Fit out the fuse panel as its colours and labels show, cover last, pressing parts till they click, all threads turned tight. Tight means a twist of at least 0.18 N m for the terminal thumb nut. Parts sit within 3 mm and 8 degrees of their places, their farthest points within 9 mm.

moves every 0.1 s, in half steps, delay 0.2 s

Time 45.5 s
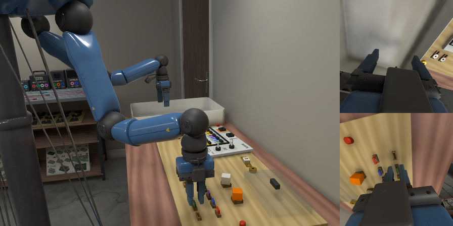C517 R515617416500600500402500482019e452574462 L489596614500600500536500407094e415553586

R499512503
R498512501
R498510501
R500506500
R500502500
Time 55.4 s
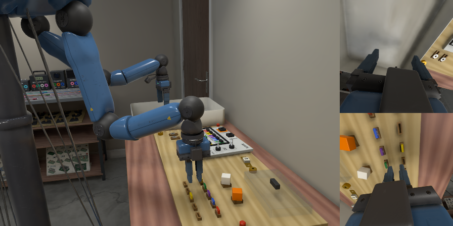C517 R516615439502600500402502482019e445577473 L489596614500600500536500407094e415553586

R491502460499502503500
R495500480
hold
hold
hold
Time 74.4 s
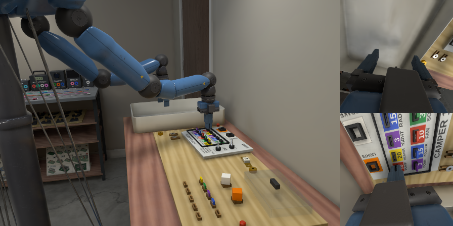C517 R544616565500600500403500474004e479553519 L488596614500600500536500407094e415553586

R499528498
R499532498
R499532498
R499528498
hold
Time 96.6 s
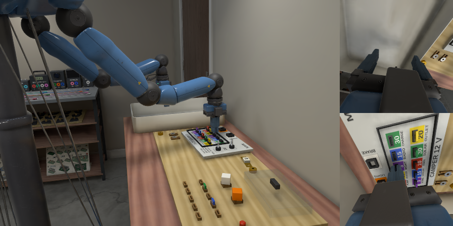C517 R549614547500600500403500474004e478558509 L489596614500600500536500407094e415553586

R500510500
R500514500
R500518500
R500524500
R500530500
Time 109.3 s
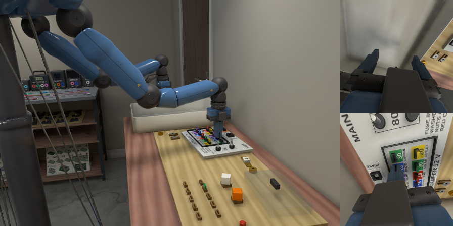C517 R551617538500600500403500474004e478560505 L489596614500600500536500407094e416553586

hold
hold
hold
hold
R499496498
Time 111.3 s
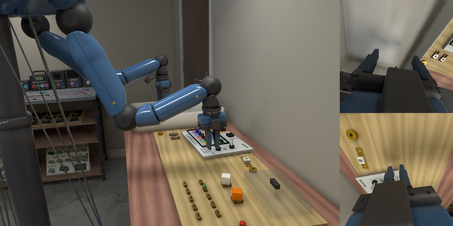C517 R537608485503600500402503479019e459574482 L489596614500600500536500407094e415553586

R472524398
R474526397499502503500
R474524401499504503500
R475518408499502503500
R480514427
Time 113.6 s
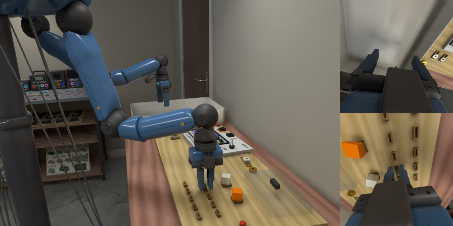C517 R525621440500600500401500483019e453575470 L489596614500600500536500407094e415553586

hold
R500500500500502500481
hold
hold
hold
hold
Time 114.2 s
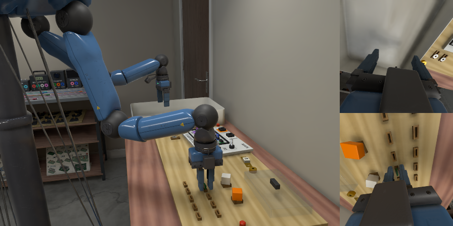C517 R525621440500600500401500484019e452575470 L489596614500600500536500407094e415553586

hold
hold
hold
R498490501498500496500
R499480503497500495500
R502462508498498492500
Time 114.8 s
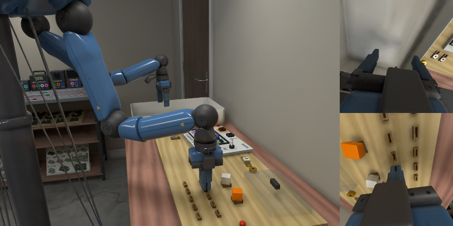C517 R525621440500600500401500484004e453575470 L489596614500600500536500407094e415553586

R507444519498498492500
R515440544499500494500
R523446569499500494500
R527464587500498496500
R530484597502496499500
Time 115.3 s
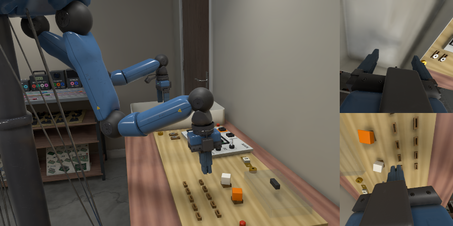C517 R528608447507600498402507483004e452576472 L488596613500600500536500407094e415553586

R532494600503496501500
R534498599504496500500
R532500600
R532500600504496498500
R533500602
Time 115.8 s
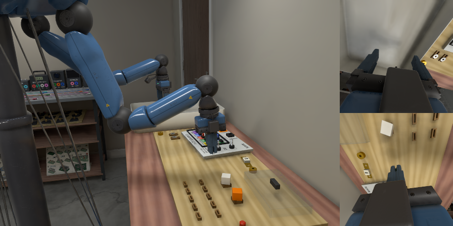C517 R535605471508600499402508480004e456575479 L489596614500600500536500407094e415553586

R533500602502496499500
R532500600503496501500
R534500599503496501500
R534504599503496501500
R531512599502496504500
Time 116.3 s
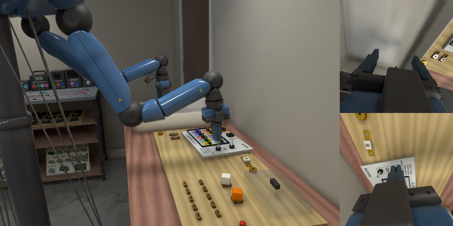C517 R544605499508600501403508477004e464571487 L489596614500600500536500407094e415553586

R529528590501498506500
R525540577499498507500
R517536552499498507500
R509522527499500507500
R502510508
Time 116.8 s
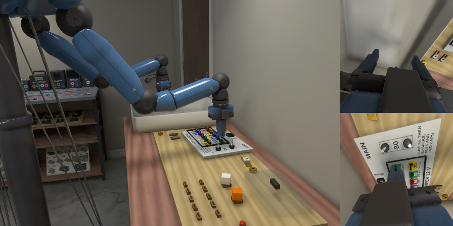C517 R553612526502600500403502474004e476563498 L489596614500600500536500407094e415553586

hold
R497500499
hold
hold
hold
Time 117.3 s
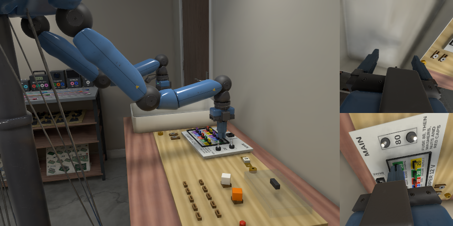C517 R554614529500600500403500475004e479561501 L489596614500600500536500407094e415553586

hold
hold
R502502499
R502504499
R502506499
R500508500
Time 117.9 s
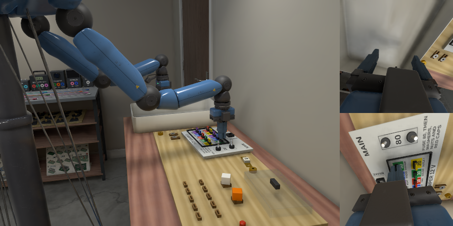C517 R554614529500600500403500474004e479560501 L489596614500600500536500407094e415553586

R500510500
R500514500
R500518500
R500522500498500501500
R500526500
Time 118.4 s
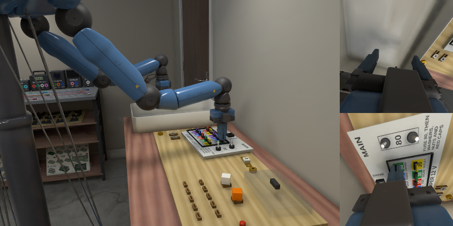C517 R554616529500600501403500474004e479560501 L488596613500600500536500407094e415553586

R500530500
R500530500
R499528498
hold
hold
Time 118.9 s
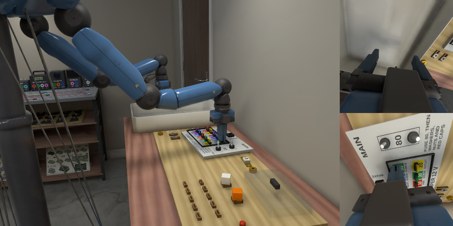C517 R554617529500600500403500474004e479560501 L488596613500600500536500407094e415553586

R500518500
R500508500
R500502500
R500498500
hold
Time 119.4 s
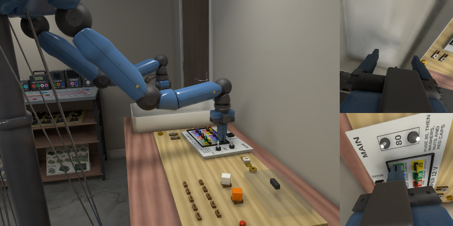C517 R554617529500600500403500474004e479560501 L488596614500600500536500407094e415553586

R500496500
hold
hold
R500496500500500500538
hold
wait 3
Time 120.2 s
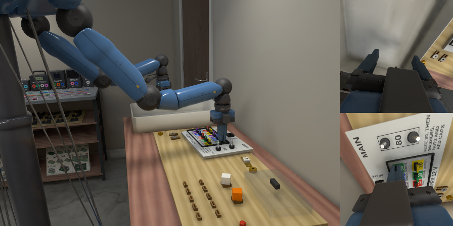C517 R554617529499600500403499474004e479560501 L489596614500600500536500407094e415553586

hold
hold
hold
R499496498
R498488496
R497474481500496500500
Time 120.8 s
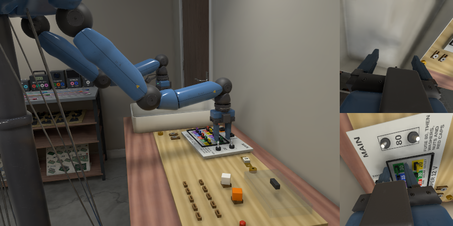C517 R554616529500600500403500474042e479560501 L489596614500600500536500407094e415553586

R497456457501490497500
R495454431501484497500
R493466410498478496500
R493480396498470496500
R493492392498464496500
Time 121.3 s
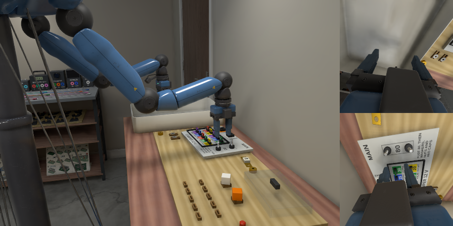C517 R553608520501600500405501468042e477563497 L489596614500600500536500407094e415553586

R492498393496464496500
R492500393496464496500
R492500393496462496500
R492500394495462494500
R492502394495462494500
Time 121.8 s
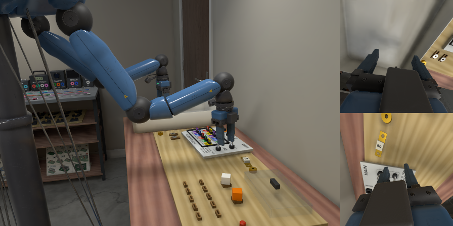C517 R551606490506600499421504439042e471568485 L489596614500600500536500407094e415553586

R493500392496462496500
R493504392494462496500
R492510394493462495500
R492516394493464495500
R492518394494464496500
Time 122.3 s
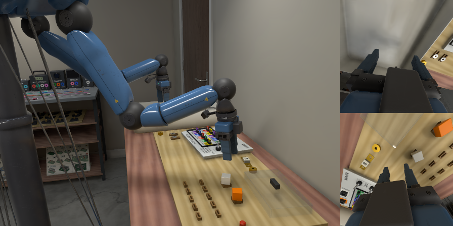C517 R549606461511599498448504415042e467570474 L489596614500600500536500407094e415553586

R493518396494468496500
R493518401494474496500
R494512420495482498500
R496506451496490497500
R497502477499494498500
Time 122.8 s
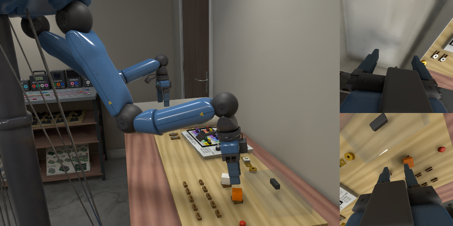C517 R547611432516599497477501403042e466569464 L489596614500600500536500407094e415553586

R498500492
hold
R500500500
hold
hold
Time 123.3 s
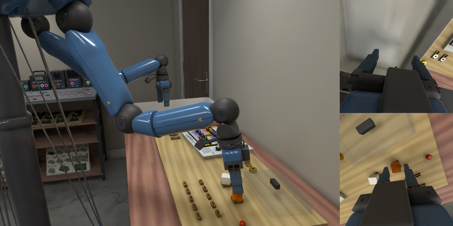C517 R547612425517599497482500402042e466568461 L489596614500600500536500407094e415553586

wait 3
R500504500499500498500
R501508502497500495500
R501516502498498492500
R501522502498498492500
R500524500499500494500
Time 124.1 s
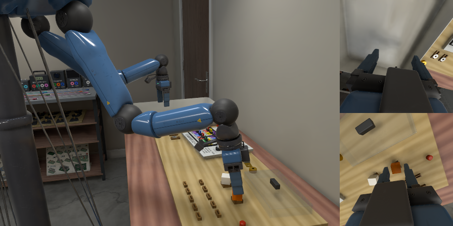C517 R547613425519598496482500402042e465569462 L489596614500600500536500407094e415553586

R500524500
R500518500
R500512500
hold
R500500500
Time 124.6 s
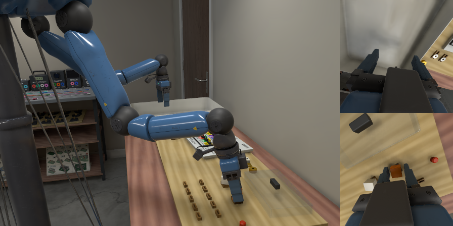C517 R547619425523597496483500402042e463570463 L489596614500600500536500407094e415553586

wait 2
R500500500500500500460
R500500500500500500460
R500500500500500500460
hold
R500498500500500500470
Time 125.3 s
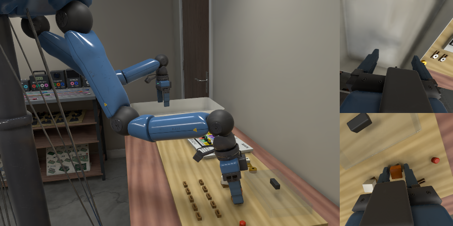C517 R547620425523597496483500402036e463570463 L489596614500600500536500407094e415553586

hold
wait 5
R498492501
R498482501
R500462509
R503444523500498500500
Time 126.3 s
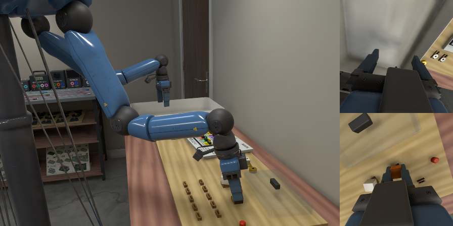C517 R547619425523597496483500402027e463570463 L489596614500600500536500407094e415553586

R505440551
R509446578500496500500
R509466596499494503500
R510484602499492503500
R509496605501490502500
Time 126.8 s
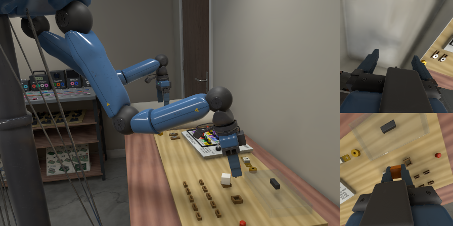C517 R549606436523597496484500401027e463571467 L489596613500600500536500407094e415553586

R510500606501490502500
R512500606501490502500
R511498604501488502500
R509498605501488502500
R510500606501490502500
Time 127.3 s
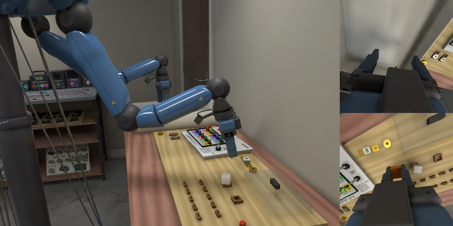C517 R552604468521598497494499400027e464572476 L489596614500600500536500407094e415553586

R512500606501490502500
R511500604501488502500
R509500605503488501500
R509498605503490501500
R509498605501490502500
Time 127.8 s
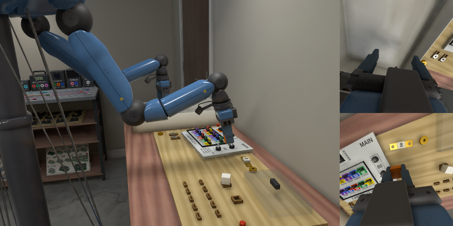C517 R555604497520598499505498400027e467570486 L489596614500600500536500407094e415553586

R512498606501488502500
R512500606501488502500
R509502605500490500500
R509506605500490500500
R511510604503490501500
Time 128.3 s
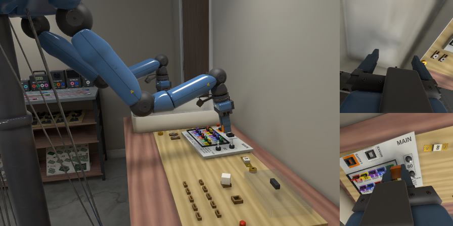C517 R558604526518598502515499401027e473565497 L489596614500600500536500407094e415553586

R511518604503490501500
R511526604500490500500
R510526598500492500500
R509520585
R504514558502498499500
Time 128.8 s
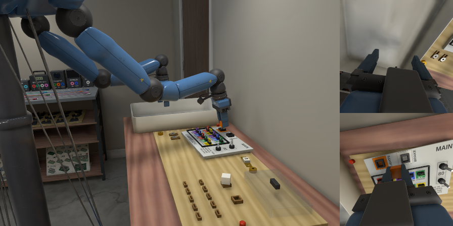C517 R561610555517599503524499403027e481555512 L489596614500600500536500407094e415553586

R503508532502498499500
R502502513
hold
hold
hold
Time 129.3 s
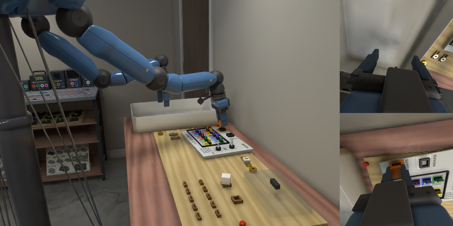C517 R562613567517599504526500403027e486545521 L489596614500600500536500407094e415553586

hold
hold
hold
R499500498
R498504496
R499506498
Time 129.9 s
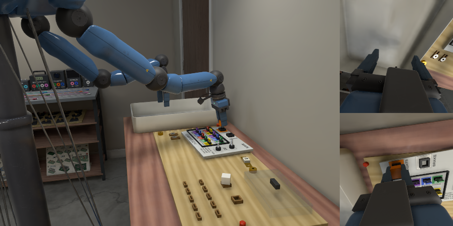C517 R562613567517599504526500403027e486546520 L489596614500600500536500407094e415553586

R498508501
R498510501
R497516499
R497520499
R497526499
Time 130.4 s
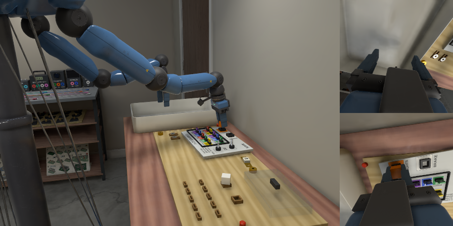C517 R562614566517598504526500403027e486546520 L489596614500600500536500407094e415553586

R499532498
R499536498
R499542498
R499546498
R499548498
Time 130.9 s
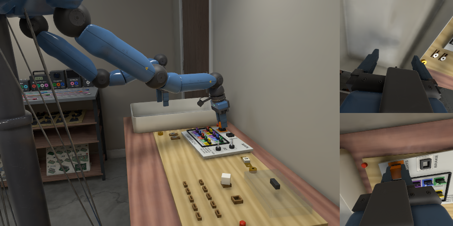C517 R562615566518598504526500403027e487544521 L488596613500600500536500407094e415553586

R499550498
hold
hold
R499534498
R499526498
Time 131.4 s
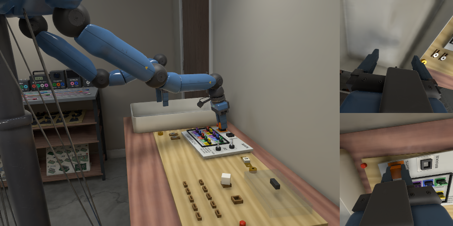C517 R562616566518598505526500403027e487543521 L487596613500600501536500407094e415553586

R499516498
R497506499
R497502499
R498498501
hold
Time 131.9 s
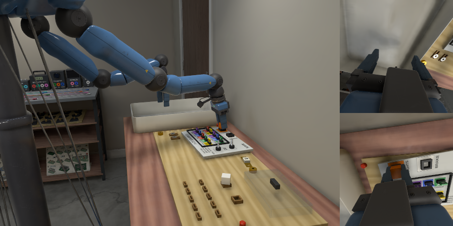C517 R562616566518598504526500403027e485546520 L489596614500600500536500407094e415554586

hold
R500498500499500503515
hold
hold
hold
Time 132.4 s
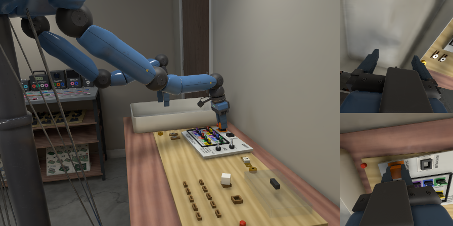C517 R562616566517598504526500403027e486546520 L489596614500600500536500407094e416553586

hold
hold
R497494499
R497486499
R498476496
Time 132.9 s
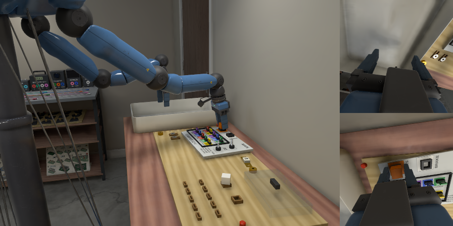C517 R562616566517599504526500403042e486545521 L489596614500600500536500407094e415553586

R497462490
R497464475500502500500
R493480454500504500500
R490492434500508500500
R486496413501510502500
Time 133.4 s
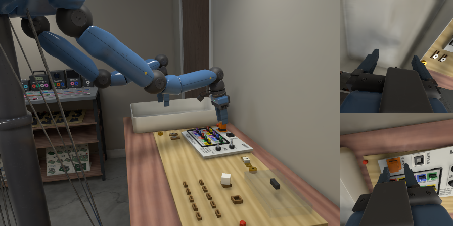C517 R561608563517598504525500403042e484548518 L489596614500600500536500407094e415553586

R484500401501512502500
R483502397500514500500
R482500395498514501500
R484500394498516501500
R484500396498516501500
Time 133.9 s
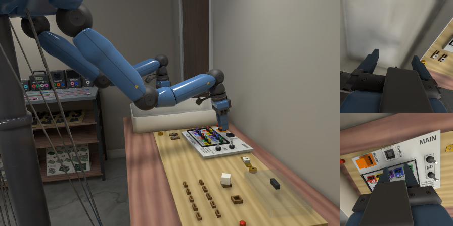C517 R558607540517599503515501401042e476561505 L489596614500600500536500407094e415553586

R484500396498514501500
R484500394500514500500
R484500394500516500500
R484500394498516501500
R483500397498516501500
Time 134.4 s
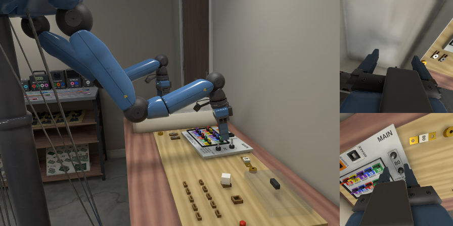C517 R553607508517599500500501400042e468569492 L489596614500600500536500407094e415553586

R483500397500514500500
R484500394500514500500
R484500396497516499500
R483504397497516499500
R483508397500514500500
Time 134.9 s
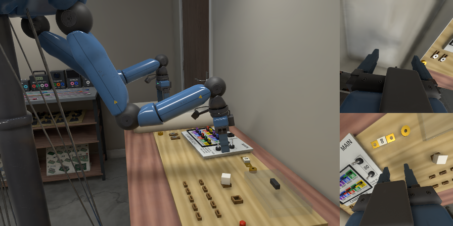C517 R548607479517599498485501401042e462572482 L489596614500600500536500407094e415553586

R483514399500512500500
R486518409498510501500
R489518427498508501500
R492512448499506498500
R495508471
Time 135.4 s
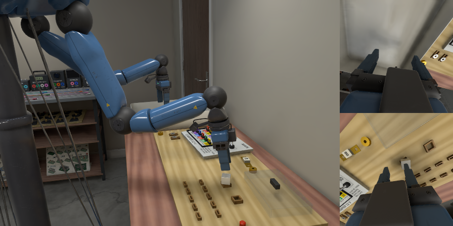C517 R544611453516599496474500403042e459573474 L489596614500600500536500407094e415553586

R498504487
hold
hold
hold
hold
hold
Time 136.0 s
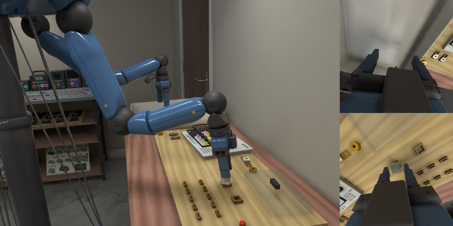C517 R543612447517598495472500404042e459573472 L489596614500600500536500407094e415553586

hold
R500504500
R500510500499502498500
R500516500497502495500
R501520502498500492500
R501522502
R498524501
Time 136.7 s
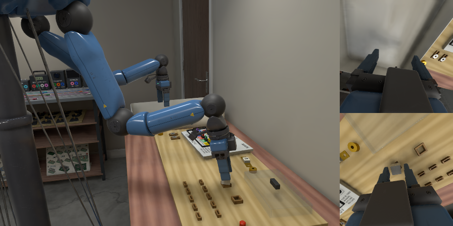C517 R543615447519598494471500404042e457574472 L489596614500600500536500407094e415553586

R500520500
R500512500
R500504500
hold
hold
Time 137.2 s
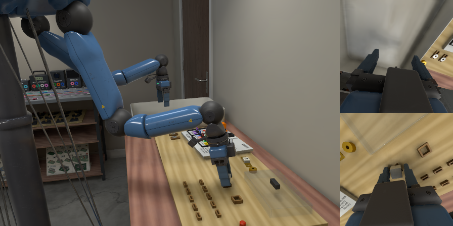C517 R544620447521598494471500404042e455575473 L489596614500600500536500407094e415553586

R500500500500500500460
R500500500500500500460
R500498500500500500460
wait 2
R500500500500500500472
hold
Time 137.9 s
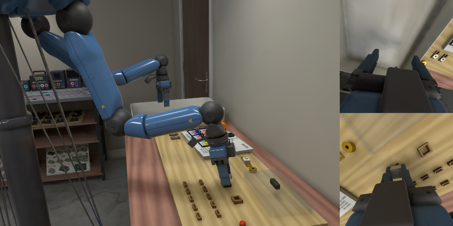C517 R544620447521598494471500404028e455575473 L489596614500600500536500407094e415553586

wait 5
R499492498
R498482501
R504460512
R507444528498498501500
R512440556498494501500
